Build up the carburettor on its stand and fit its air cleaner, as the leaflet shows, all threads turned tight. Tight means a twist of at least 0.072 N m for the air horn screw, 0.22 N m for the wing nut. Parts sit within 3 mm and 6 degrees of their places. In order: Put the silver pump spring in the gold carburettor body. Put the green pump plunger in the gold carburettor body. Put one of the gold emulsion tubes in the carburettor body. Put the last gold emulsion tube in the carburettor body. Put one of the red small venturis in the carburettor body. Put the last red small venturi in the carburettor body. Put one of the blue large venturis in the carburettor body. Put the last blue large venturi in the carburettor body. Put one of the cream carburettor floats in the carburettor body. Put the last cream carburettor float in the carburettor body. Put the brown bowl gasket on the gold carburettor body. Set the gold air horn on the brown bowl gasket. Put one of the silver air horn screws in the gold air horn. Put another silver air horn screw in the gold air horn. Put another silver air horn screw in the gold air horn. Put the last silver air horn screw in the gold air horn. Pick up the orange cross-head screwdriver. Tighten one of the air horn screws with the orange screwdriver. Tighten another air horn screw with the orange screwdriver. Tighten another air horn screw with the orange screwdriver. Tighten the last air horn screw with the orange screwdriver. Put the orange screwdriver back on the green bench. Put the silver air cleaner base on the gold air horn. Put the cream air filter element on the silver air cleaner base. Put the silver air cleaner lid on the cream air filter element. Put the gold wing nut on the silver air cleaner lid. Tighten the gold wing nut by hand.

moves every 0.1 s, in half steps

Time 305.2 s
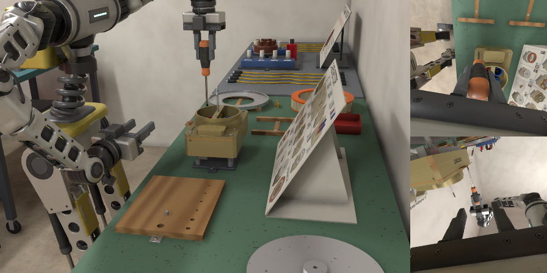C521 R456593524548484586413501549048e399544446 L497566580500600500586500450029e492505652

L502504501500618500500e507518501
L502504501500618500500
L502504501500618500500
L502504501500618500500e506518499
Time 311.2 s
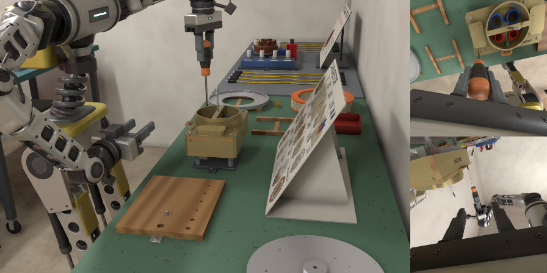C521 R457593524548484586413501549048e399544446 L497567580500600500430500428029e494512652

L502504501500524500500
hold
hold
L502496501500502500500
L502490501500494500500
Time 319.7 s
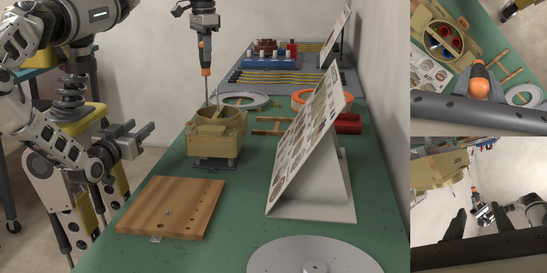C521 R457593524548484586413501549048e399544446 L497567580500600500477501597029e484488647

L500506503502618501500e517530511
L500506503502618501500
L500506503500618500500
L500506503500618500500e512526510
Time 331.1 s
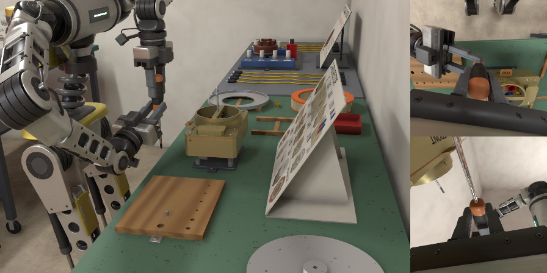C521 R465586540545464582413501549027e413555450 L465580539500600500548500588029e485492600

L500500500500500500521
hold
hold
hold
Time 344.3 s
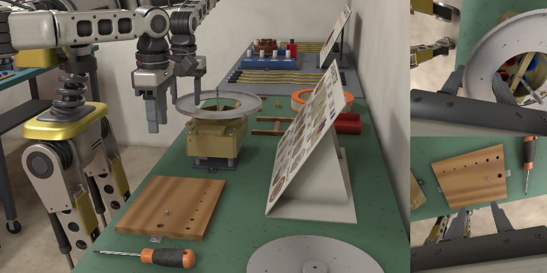C521 R470582481500600500476500403046e408524446 L482593558499600500597501476054e501521625

L500506500
L500498500
hold
L502498501
L503500503500500503500
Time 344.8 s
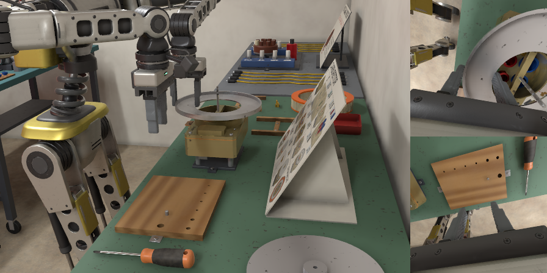C521 R470582481500600500476500403046e408524446 L482594558499600500597501476054e501521625

L502502504502500510500
L500506503
L500508500
L498506499
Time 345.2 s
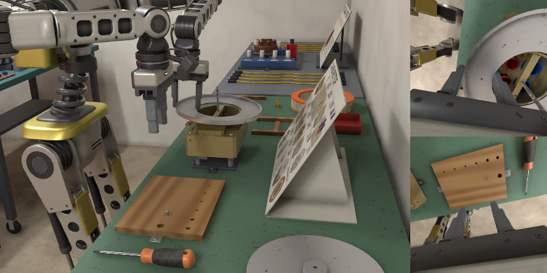C521 R470582481500600500476500403046e408524446 L483595558494600501597506476054e501523626

L497504500
L499504502
L500506500
hold
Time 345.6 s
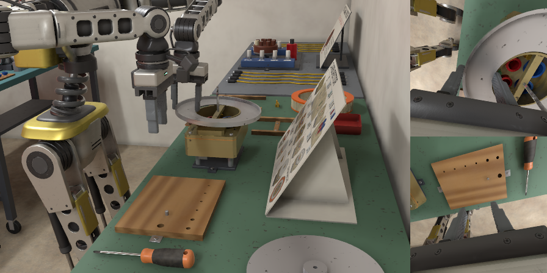C521 R470582481500600500476500403046e408524446 L482597558494600501597506476054e501524626

hold
L500502500500500500512
hold
L503502500
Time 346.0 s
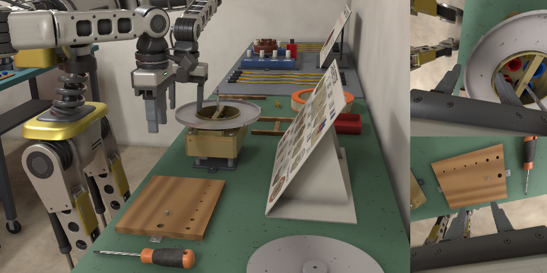C521 R470582481500600500476500403046e408524446 L482597558494600501597506476066e501524626

hold
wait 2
L500476500
L503450505
L518450528
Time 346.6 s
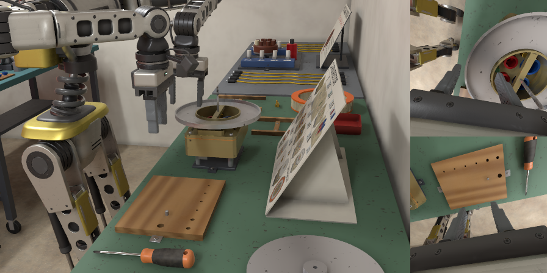C521 R470582481500600500476500403046e408524446 L483591559494600501597506476066e501521627

L534468554500500500497
L545492571
L553512580501500498500e487502582
L554520583e482506581
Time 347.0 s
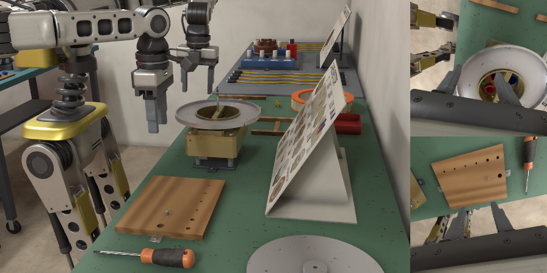C521 R470582482500600500476500403046e408525446 L492589573495600501597505476063e499520643

L554520583501500498497e478510580
L555522584e475512575
L555522584500500497500
L554522583
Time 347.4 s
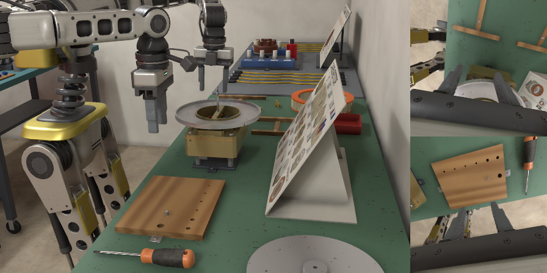C521 R470582481500600500476500403046e408524446 L504593592496600501597504476060e493523661

L554522583500500500497
L554522583501500498500
L555520581500500497500
L555520581
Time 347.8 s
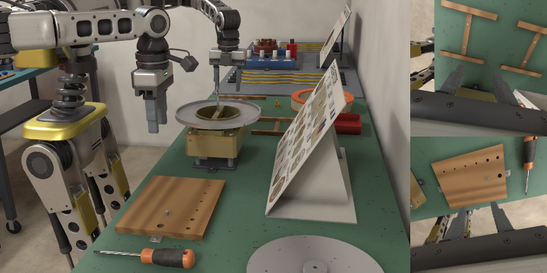C521 R470582481500600500476500403046e408524446 L516598611497600500597503476057e485526673

L554522583501500498497e476504529
L554522583
L555518581500500497500
L554520583
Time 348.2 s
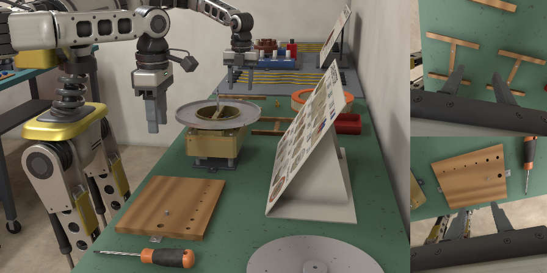C521 R470582481500600500476500403046e408525446 L528603629498600500597502476054e480528679

L554522583500500497496
L555522581
L555520581
L555520581
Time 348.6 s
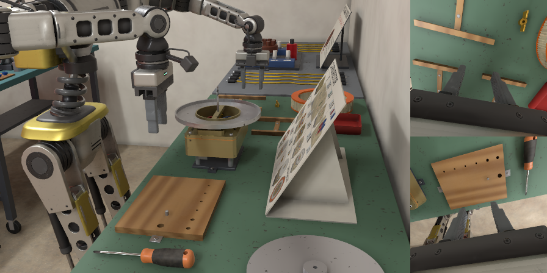C521 R470582481500600500476500403046e408525446 L539608648498600500597502476050e479531680

L555520581500500497497
L553520580
L552520579e525514469
L542516565
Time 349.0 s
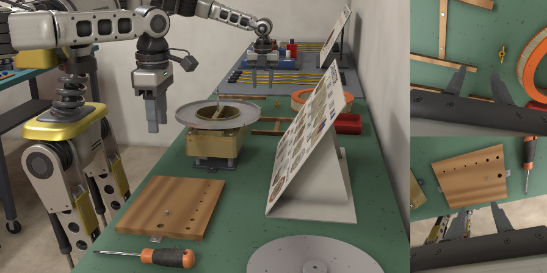C521 R470582481500600500476500403046e408525446 L551612666499600500597501476047e484535675

L532512547
L517506527501500498500
hold
hold
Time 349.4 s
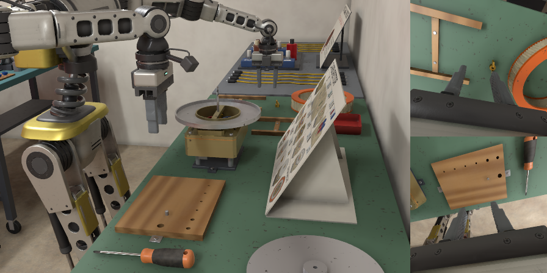C521 R470582481500600500476500403046e408525446 L555614673500600500597500476047e487537671

hold
B501500500
B510500500
B525500500
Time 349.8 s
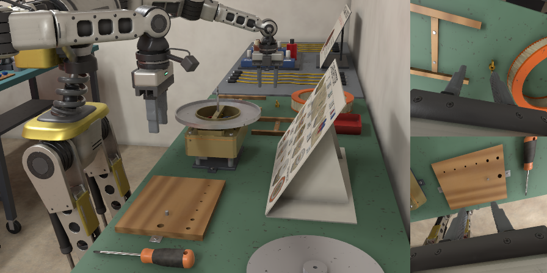C521 R471582481500600500476500403046e409525445 L556613672500600500597500476047e488537671

L504504498500500500500 B539500500
B547500500
B547500500
B540500500
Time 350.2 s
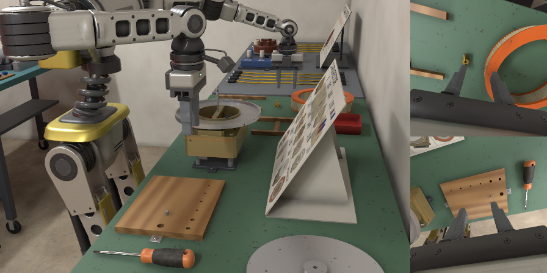C521 R490582476500600500476500403046e427525440 L575614667500600500597500476047e506537666

B525500500
hold
hold
hold
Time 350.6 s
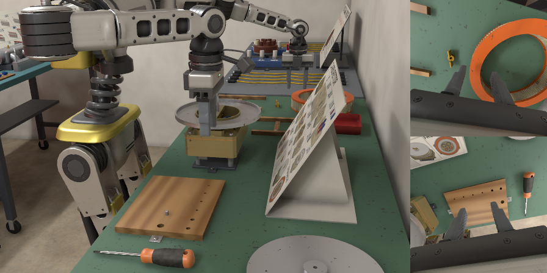C521 R496582475500600500476500403046e434524439 L581614666500600500597500476047e513537664

hold
hold
hold
hold
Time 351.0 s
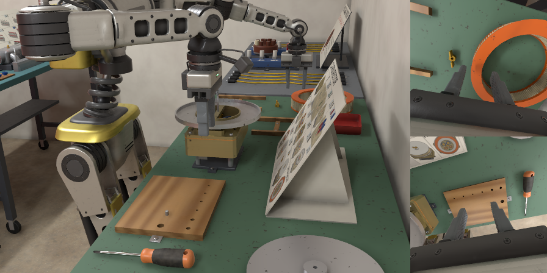C521 R496582475500600500476500403046e433525439 L581614666500600500597500476047e512537664

hold
L500514500
L499528502
L498536499
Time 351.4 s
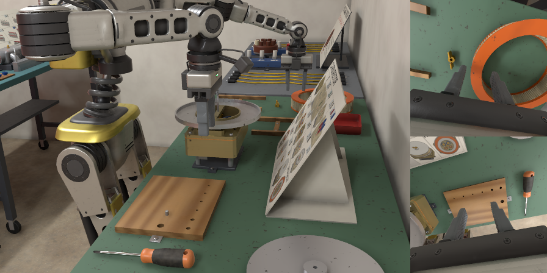C521 R496582475500600500476500403046e433525439 L581617666500600500597500476047e513538664

L498536499
L499534502
L499532502
L498532499
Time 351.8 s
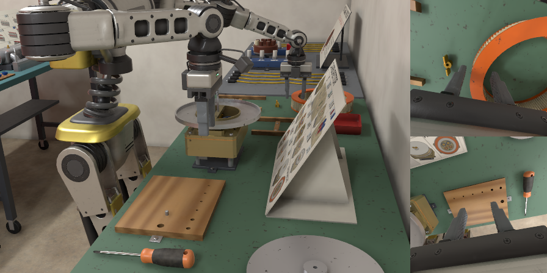C521 R496582475500600500476500403046e434525439 L581624666500600500597500476047e514543661

L498530499
L500518500
hold
hold
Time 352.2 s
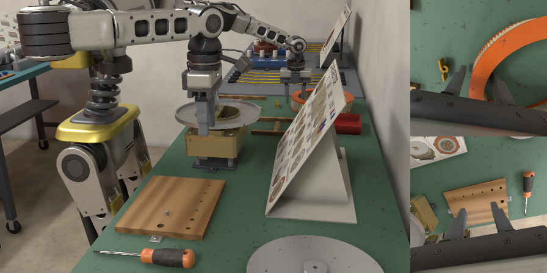C521 R496582475500600500476500403046e433524439 L581629666500600500597500476047e514546659

L500500500500500500496
hold
L500500500500500500496
hold
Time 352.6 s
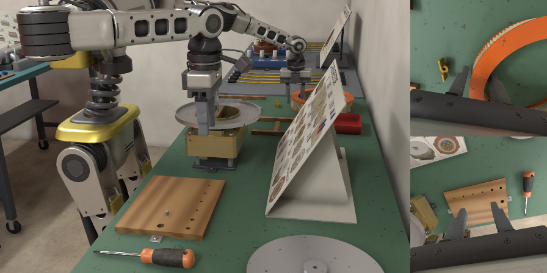C521 R496582475500600500476500403046e434525439 L581629666500600500597500476039e514546659

L500500500500500500496
hold
L500500500500500500496
hold
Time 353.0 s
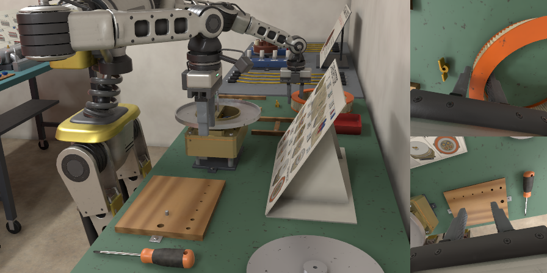C521 R496582475500600500476500403046e434525439 L581629666500600500597500476031e514546659

L500500500500500500496
hold
L500500500500500500496
hold
